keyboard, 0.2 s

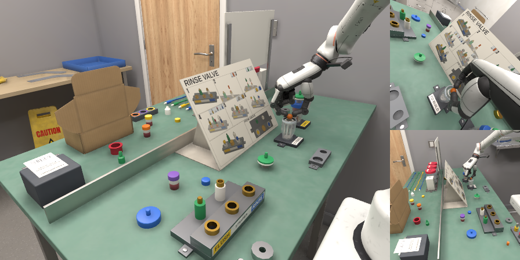R 325 357 855, 0 100 -1, -99 0 15, 4, tips 24 48 155, 26 82 157, 9 64 88, -15 61 79, -31 59 72. Base. Camera 452, -1 42 91, 100 3 0

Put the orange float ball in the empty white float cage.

> f8 x4
